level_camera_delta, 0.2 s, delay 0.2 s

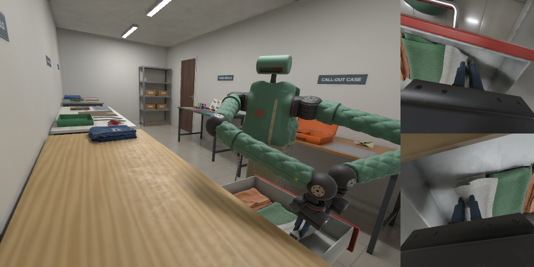R 398 500 592, -10 98 14, -54 -17 82, 12. L 537 501 683, -10 99 14, 54 17 -82, 11. Base. Camera 1264, 1 24 97, 100 -6 0

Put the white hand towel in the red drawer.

R516534475497500498494 L517534475497500498495 B500500500
